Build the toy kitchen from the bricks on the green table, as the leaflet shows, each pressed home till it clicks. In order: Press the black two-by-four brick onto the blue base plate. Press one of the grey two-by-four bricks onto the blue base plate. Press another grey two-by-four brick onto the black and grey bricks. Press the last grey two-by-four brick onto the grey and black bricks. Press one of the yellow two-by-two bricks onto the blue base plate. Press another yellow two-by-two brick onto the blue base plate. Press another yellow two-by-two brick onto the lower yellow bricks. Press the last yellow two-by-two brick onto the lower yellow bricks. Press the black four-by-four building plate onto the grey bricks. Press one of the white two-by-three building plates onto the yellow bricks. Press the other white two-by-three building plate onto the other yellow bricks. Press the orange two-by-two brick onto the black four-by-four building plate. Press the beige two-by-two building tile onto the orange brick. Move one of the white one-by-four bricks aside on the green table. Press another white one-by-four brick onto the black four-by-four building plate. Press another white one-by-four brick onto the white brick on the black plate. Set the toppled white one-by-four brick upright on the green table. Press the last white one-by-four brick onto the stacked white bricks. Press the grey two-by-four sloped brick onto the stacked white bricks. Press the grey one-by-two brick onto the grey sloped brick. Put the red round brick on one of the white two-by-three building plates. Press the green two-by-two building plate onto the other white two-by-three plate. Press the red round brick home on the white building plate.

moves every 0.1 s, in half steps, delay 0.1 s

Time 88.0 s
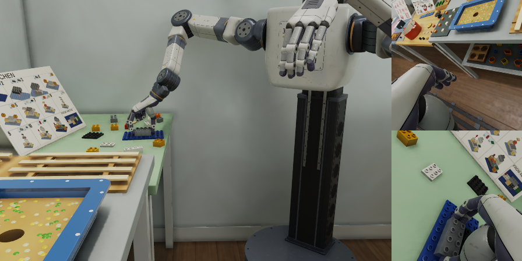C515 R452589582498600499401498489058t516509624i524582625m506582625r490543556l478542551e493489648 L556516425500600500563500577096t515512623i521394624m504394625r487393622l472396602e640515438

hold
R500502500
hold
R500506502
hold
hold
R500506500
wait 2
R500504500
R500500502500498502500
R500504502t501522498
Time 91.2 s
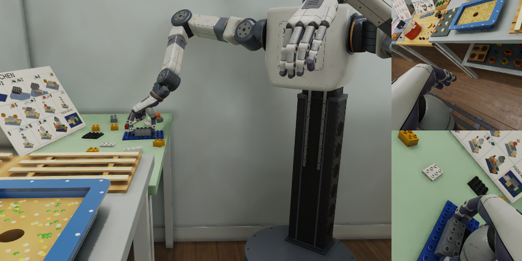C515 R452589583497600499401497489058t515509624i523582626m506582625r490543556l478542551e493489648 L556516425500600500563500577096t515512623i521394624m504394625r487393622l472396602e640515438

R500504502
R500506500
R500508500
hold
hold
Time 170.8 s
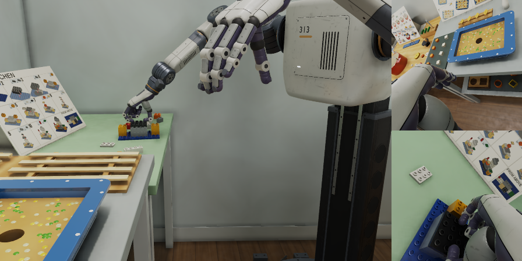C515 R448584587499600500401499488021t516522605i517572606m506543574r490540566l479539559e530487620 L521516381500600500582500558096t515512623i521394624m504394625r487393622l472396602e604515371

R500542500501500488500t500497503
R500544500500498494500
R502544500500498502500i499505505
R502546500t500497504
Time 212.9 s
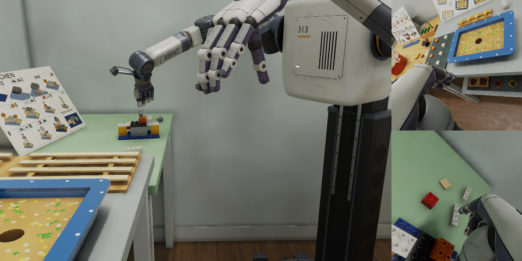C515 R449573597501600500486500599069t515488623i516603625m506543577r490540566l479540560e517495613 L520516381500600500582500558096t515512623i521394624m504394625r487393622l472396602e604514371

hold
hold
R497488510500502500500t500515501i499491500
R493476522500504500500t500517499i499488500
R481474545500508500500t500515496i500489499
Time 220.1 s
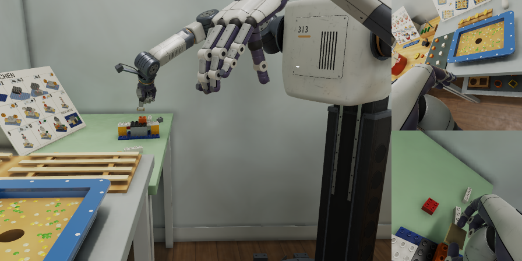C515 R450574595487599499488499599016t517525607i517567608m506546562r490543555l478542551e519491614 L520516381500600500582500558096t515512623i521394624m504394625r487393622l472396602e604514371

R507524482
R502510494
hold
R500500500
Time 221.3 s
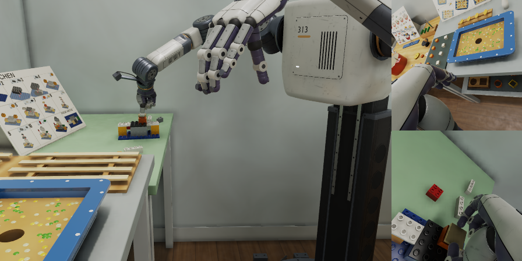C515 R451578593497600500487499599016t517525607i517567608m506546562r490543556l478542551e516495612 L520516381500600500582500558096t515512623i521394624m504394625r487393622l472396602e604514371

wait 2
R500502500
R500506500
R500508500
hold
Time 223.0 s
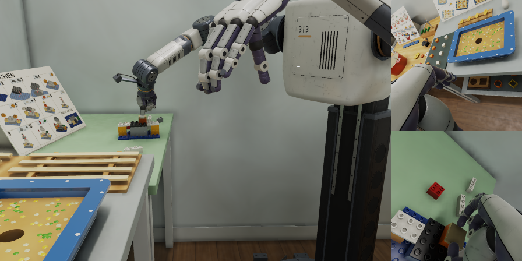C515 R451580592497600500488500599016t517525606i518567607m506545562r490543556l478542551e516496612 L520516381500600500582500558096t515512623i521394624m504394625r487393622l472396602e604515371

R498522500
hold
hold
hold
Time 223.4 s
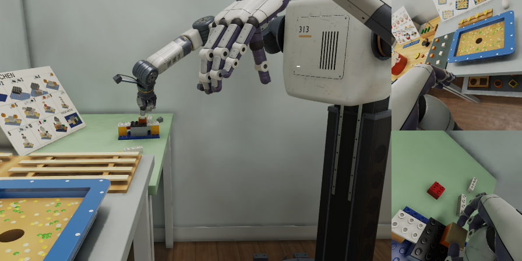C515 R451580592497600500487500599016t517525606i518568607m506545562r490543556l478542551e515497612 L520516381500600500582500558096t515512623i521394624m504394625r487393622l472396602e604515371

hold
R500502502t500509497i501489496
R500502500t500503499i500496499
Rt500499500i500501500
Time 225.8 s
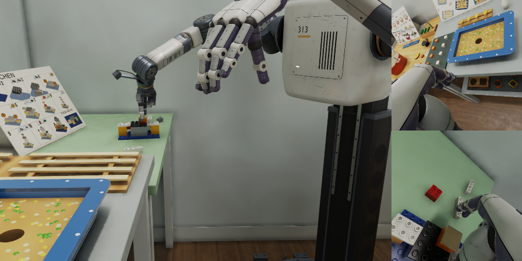C515 R451576593497600499487500599096t515489623i523606624m507605625r490540566l478539559e517495613 L520516381500600500582500558096t515512623i521394624m504394625r487393622l472396602e604514371

Rt500499500
R500496504t500508501i500491501m500495500
R501480518
R499468540500502500500t500507501m500495500
R499468572m500499500
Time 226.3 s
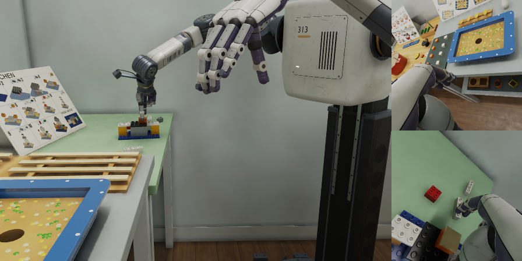C515 R451574595497600500487500599089t515495624i523597625m506602625r490540566l478539559e518492614 L520516381500600500582500558096t515512623i521394624m504394625r487393622l472396602e604514371

R500478596500502498500m500496500l500500501
R501488610
R499496612500502498500
R499502612500504498500
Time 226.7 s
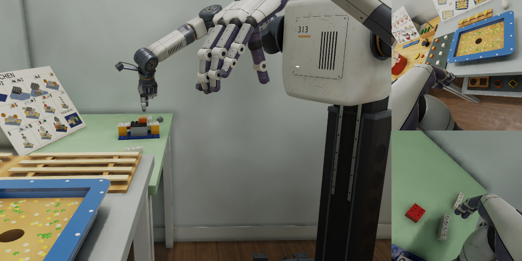C515 R451570614498600499489500599086t515496624i523597625m506598625r490540566l478539560e524483616 L520516381500600500582500558096t515512623i521394624m504394625r487393622l472396602e604515371

R499508612
R501516612502502500500
R501528606502502500500
R500546588
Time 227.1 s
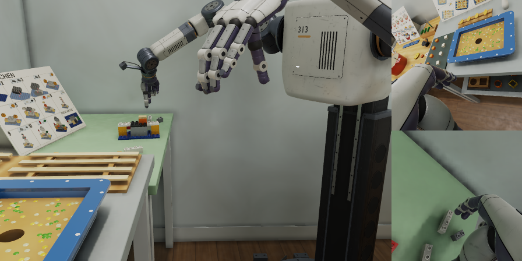C515 R451572636499600500491500600086t515496624i523597625m506597625r490540566l478539560e525482616 L520516381500600500582500558096t515512623i521394624m504394625r487393622l472396602e604515371

R498558562500502498500
R500560532
R499548510
R500528500
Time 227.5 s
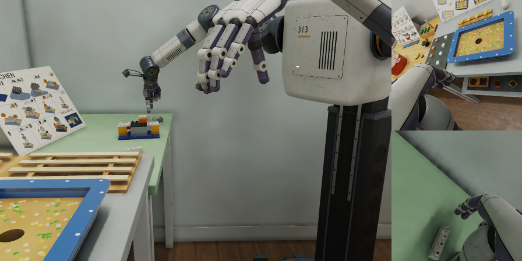C515 R450583647501600499492501600086t515496624i523597625m506597625r490540566l478539560e521489615 L520516381500600500582500558096t515512623i521394624m504394625r487393622l472396602e604515371

hold
hold
R500510498t500503500i500496500m500497500
R498520498t500505500i500494500m500495500
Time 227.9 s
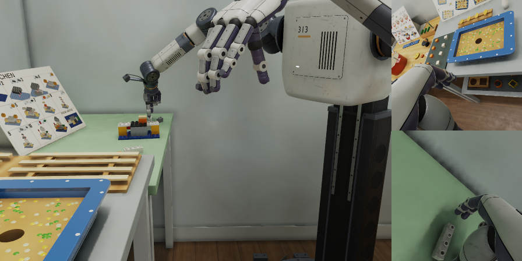C515 R450585647500600500492500600086t515496624i523597625m506597625r490540566l478539560e520490614 L520516381500600500582500558096t515512623i521394624m504394625r487393622l472396602e604514371

R498526498t500505500i500494500m500495500
R500522500t500505500i500494500m500495500
R500518500t500505500i500494500m500495500
R500514500t500505500i500494500m500495500
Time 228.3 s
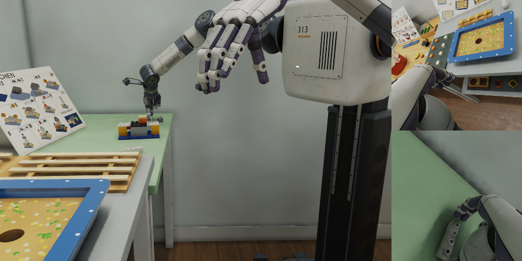C515 R450590647500600500492500600072t515503624i523589625m506591625r490540566l478539560e519492614 L520516381500600500582500558096t515512623i521394624m504394625r487393622l472396602e604514371

R500508500t500505500i501494500m500495500
Rt500505500i501494500m500495500
Rt500505500i500495500m500495500
Rt500499500i499500500m500495500
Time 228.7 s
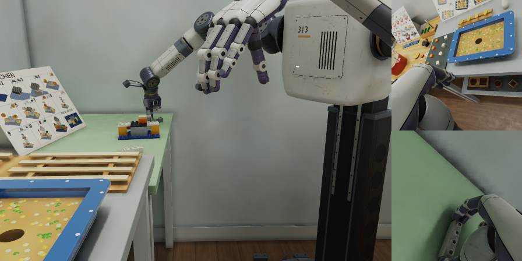C515 R450592647500600500492500600062t515507624i524583625m506585625r490540566l478539560e518493614 L520516381500600500582500558096t515512623i521394624m504394625r487393622l472396602e604514371

Rt500499500m500495500
Rt500506500i500497500m500499500l501500499
Rt501515499i500494500m500497499r500501498l501500498
Rt501522499i500491500m500494499r500500497l501500497
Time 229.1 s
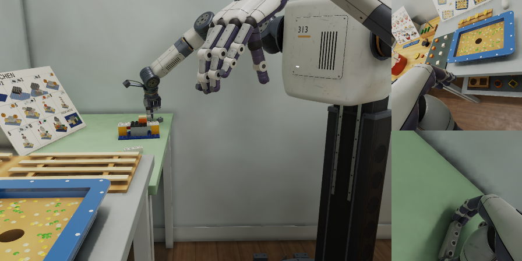C515 R450591647500600500492500600060t515508624i524582625m506583625r490540565l479539559e518493614 L520516381500600500582500558096t515512623i521394624m504394625r487393622l472396602e604515371

Rt501520498i499491499m500491498r500500497
R500486498502498500500t501520498i499489499m500489498r500500497l501500497
R501464492502490500500i499488499r500500497
R500440474500476500500r500500497l500500498
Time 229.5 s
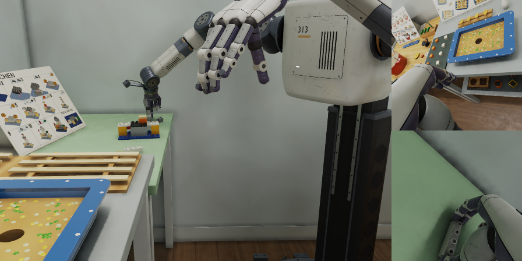C515 R450590647500600500491500600058t515509624i524582625m506583625r490540562l479539556e520491614 L520516381500600500582500558096t515512623i521394624m504394625r487393622l472396602e604515371

R497428446498460500500r500500497l500500498
R497430424500448500500
R495442414500440500500r500501497l500501498e544446509
R496456412500436500500e540456507
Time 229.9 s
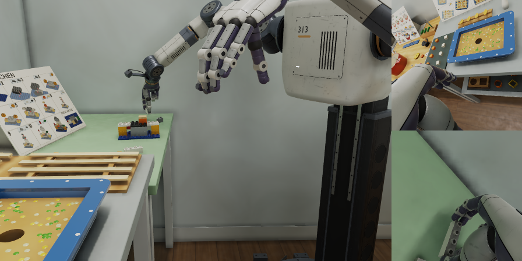C515 R450576635500600501463499593058t515509624i524582625m506583625r490540559l479539554e528478616 L520516381500600500582500558096t515512623i521394624m504394625r487393622l472396602e604515371

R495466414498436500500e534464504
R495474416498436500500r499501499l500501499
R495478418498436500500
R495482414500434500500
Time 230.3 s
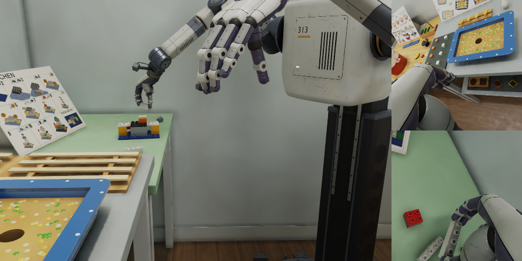C515 R449570618500600501426500568058t515509624i524582625m506583625r490541557l478541552e533472617 L520516381500600500582500558096t515512623i521394624m504394625r487393622l472396602e604515371

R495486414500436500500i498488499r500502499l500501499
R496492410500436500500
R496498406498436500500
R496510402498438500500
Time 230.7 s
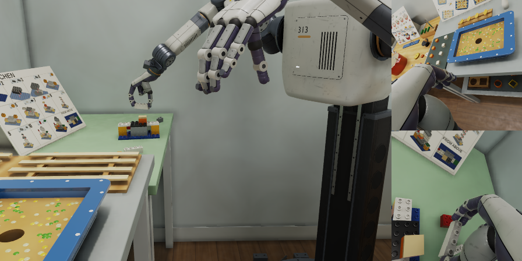C515 R448567600500600501404499529043t516518624i523574625m506579625r490543556l478542551e534470616 L520516381500600500582500558096t515512623i521394624m504394625r487393622l472396602e604515371

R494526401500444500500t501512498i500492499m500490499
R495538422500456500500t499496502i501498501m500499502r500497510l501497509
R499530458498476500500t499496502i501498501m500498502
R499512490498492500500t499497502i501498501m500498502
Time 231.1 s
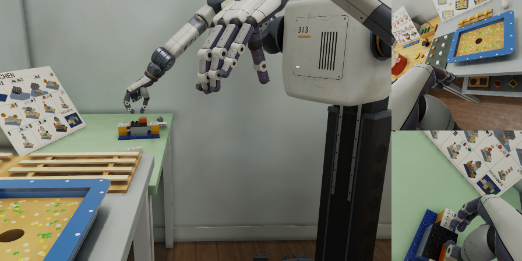C515 R447572583500600501400500494025t516529623i523567625m506570624r490541561l479540555e529474615 L520516381500600500582500558096t515512623i521394624m504394625r487393622l472396602e604515371

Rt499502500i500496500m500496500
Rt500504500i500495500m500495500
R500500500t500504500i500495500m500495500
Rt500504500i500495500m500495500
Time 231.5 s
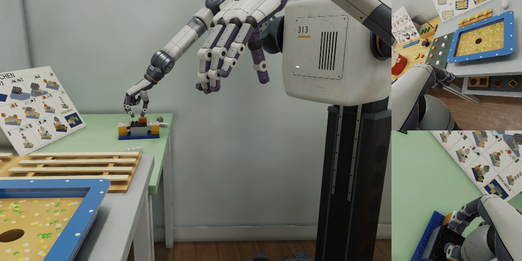C515 R448573583500600501400500492020t515529624i523563625m506565625r490540566l479539560e529474615 L520516381500600500582500558096t515512623i521394624m504394625r487393622l472396602e604515371

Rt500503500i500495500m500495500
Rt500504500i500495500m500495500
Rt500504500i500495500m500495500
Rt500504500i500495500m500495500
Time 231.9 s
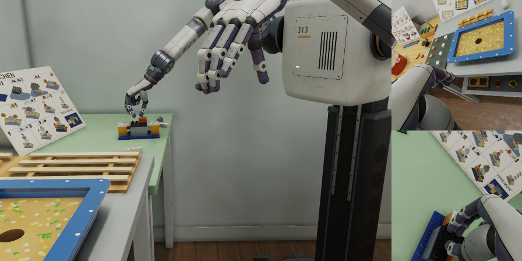C515 R448573583500600500400500493008t515534624i524556626m506558625r490540566l479539560e529474615 L520516381500600500582500558096t515512623i521394624m504394625r487393622l472396602e604515371

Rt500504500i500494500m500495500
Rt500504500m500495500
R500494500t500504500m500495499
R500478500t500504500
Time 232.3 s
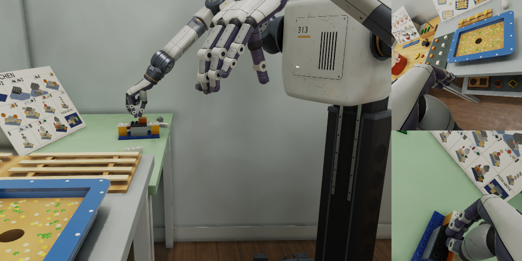C515 R447573583500600500400500493000t515539624i524551626m506553626r490540566l479539560e529473615 L520516381500600500582500558096t515512623i521394624m504394625r487393622l472396602e604515371

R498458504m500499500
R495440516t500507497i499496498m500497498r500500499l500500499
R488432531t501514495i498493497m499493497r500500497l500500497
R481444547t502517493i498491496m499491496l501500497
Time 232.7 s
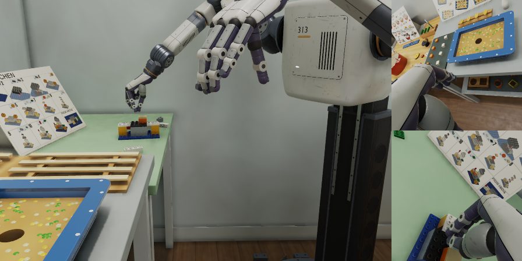C515 R446562586500600501400500493000t515542624i524550625m506550624r490540565l479539559e531464612 L520516381500600500582500558096t515512623i521394624m504394625r487393622l472396602e604515371

R477466551t501507498i499496499m500496499r500500497l501501497
R484496539t500501500i499499500m500499500r500500497l501501497
R491514523i499499499
R497516510r500501498l500501498
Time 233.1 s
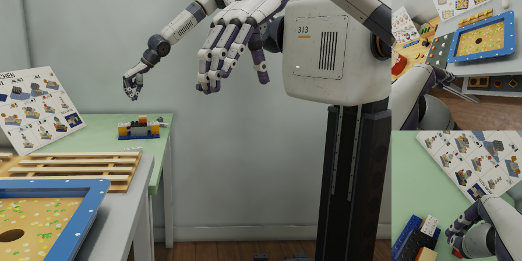C515 R443559593500600500400500492000t515541624i524550626m506549625r490540561l479540555e531462611 L520516381500600500582500558096t515512623i521394624m504394625r487393622l472396602e604515371

Rl500500499
Ri500501500m500500499r500501501l500500501
R500500498t500503499
Rr500500502l500500502
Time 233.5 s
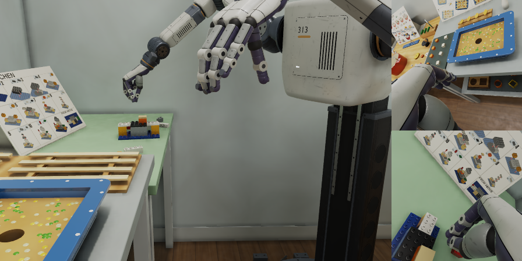C515 R443560594500600500400500493000t515540625i523548625m506550625r490541560l479540555e531462611 L520516381500600500582500558096t515512623i521394624m504394625r487393622l472396602e604515371

Rt501504498m500499500
R500498500r499500500l500499500
R500480502500496500500r500500499l500500499
R498460504500490500500
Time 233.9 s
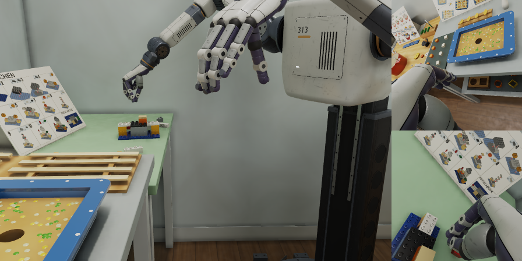C515 R443559594500600500400500492000t515540624i523548625m506549625r490541561l478540556e531462611 L520516381500600500582500558096t515512623i521394624m504394625r487393622l472396602e604515371

R495452516500478500500t500504499
R490454525500464498500
R486462535498454498500
R481470541498448498500
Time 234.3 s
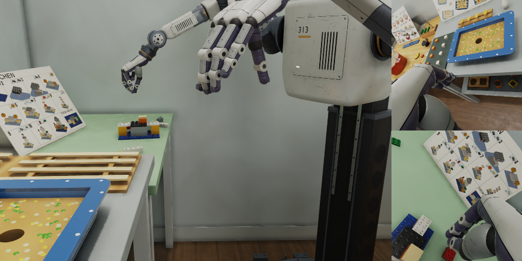C515 R441550598500600500404500471000t514540624i523548625m506549625r490541561l478540555e539473619 L520516381500600500582500558096t515512623i521394624m504394625r487393622l472396602e604515371

R481480545500444500500
R479486549502442500500
R479494553502444500500
R476502557500444500500
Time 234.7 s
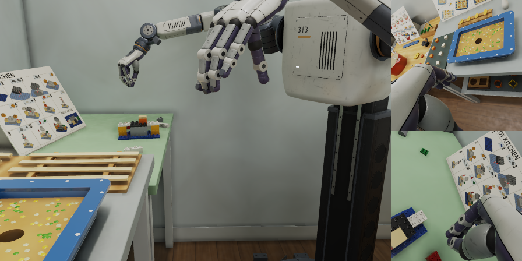C515 R436547609500600500425500434000t514540624i523548625m506549625r490541561l478540555e534487621 L520516381500600500582500558096t515512623i521394624m504394625r487393622l472396602e604515371

R479514551500452500500
R486526535500466500500
R493526520502480500500i501502500
R499516508
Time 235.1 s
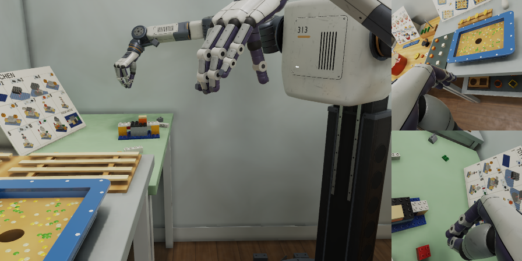C515 R434551616500600500441500419000t514540624i523548625m506549625r490541561l478540555e523494616 L520516381500600500582500558096t515512623i521394624m504394625r487393622l472396602e604515371

Rt500503499
hold
R500500500500500500500
hold
R498500496
R497500484500498496500
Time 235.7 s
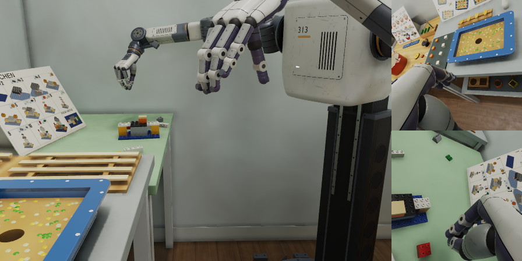C515 R434551616500600500441500419000t514540624i523548625m506549625r490541561l478540555e522495616 L520516381500600500582500558096t515512623i521394624m504394625r487393622l472396602e604515371

R496504464501494492500
R494508441501492490500
R493510421503490486500
R496510406505488484500
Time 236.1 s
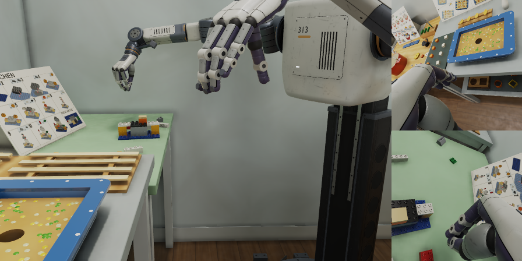C515 R433552607505600500445503417000t514540624i523548625m506549625r490541561l478540555e519496614 L520516381500600500582500558096t515512623i521394624m504394625r487393622l472396602e604515371

R499512390505488482500
R504514380507488480500
R510516372509488481500
R516516369513488483500
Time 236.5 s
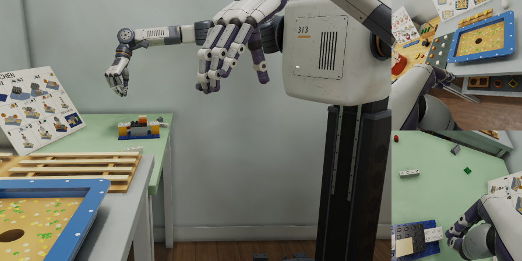C515 R434555585518598506453514413000t514540624i523548625m506549625r490541561l478540555e513499610 L520516381500600500582500558096t515512623i521394624m504394625r487393622l472396602e604515371

R522514367515490487500e468532474 Le500500502
R526510371515494489500e472544472 Le502500500
R530508380514500493500t500504499e476554472
R531504386512506499500e482556475
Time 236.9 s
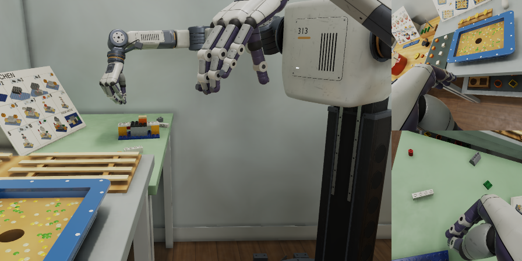C515 R439557560526595518460527412000t514540624i523548625m506549625r490541561l478540555e507507605 L520516381500600500582500558096t515512623i521394624m504394625r487393622l472396602e604514371

R533498394512510507500e487560477
R532490410507516510500e491556479
R529486426505522514500e497556482
R526482440501528516500e505560484
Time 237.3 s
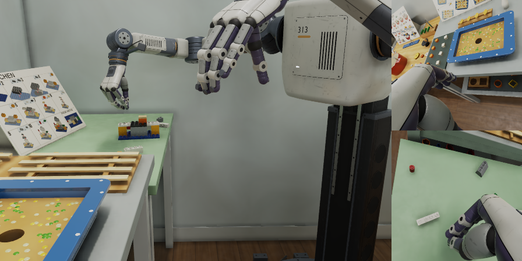C515 R445557540523595522452531418000t514540624i523548625m506549625r490541561l478540555e506519601 L520516381500600500582500558096t515512623i521394624m504394625r487393622l472396602e604514371

R521476453497532520500e511562487
R518474469493536520500e515558489
R513472483491538519500e520556493
R512470493489540519500e520548493
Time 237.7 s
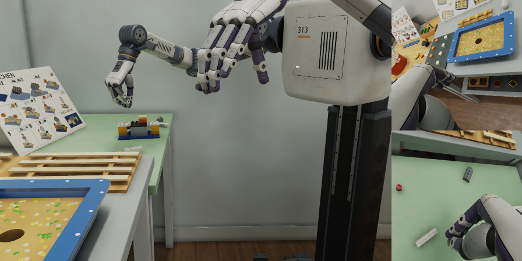C515 R449552532515598516431521431000t514540624i523548625m506549625r490541561l478540555e509530599 L520516381500600500582500558096t515512623i521394624m504394625r487393622l472396602e604514371

R510472501489538517500e522542497
R507474508489534515500e522536497
R505476512489530513500e520530499
R505480512491526511500e516524499
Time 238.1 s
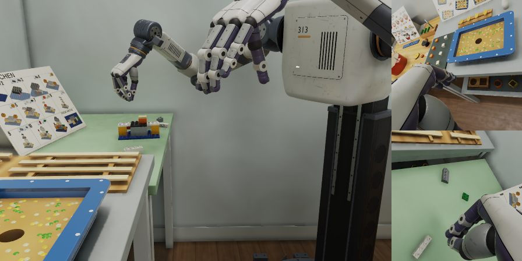C515 R451546532504600504412506452000t514540624i523548625m506549625r490541561l478540555e513538598 L520516381500600500582500558096t515512623i521394624m504394625r487393622l472396602e604514371

R505486510493520510500
R504492506496512506500
R500496504
R500498502500502500500
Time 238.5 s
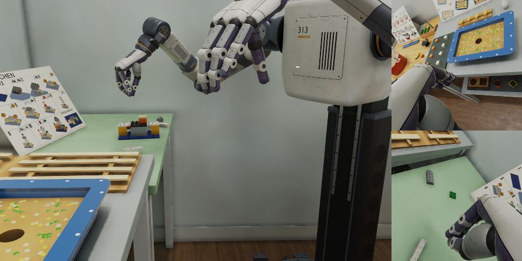C515 R451544533500600500408500461000t514540624i523548625m506549625r490541561l478540555e515541598 L520516381500600500582500558096t515512623i521394624m504394625r487393622l472396602e604514371

hold
hold
Ri501504501
Rt500498500i502510503m500504501
Rt500479502i505524504m501523503r500500502l500500502
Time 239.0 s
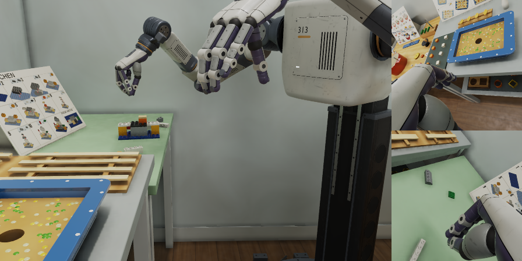C515 R451543534500600500408500461000t515540624i524550626m506550625r490541561l478540555e515541598 L520516381500600500582500558096t515512623i521394624m504394625r487393622l472396602e604514371

Rt500461501i504542502m501541502r500499505l501498503
Rt500460499i501538499m500541499l501499504
Rt500474498i498525498r500500502
Ri497515497r500500501
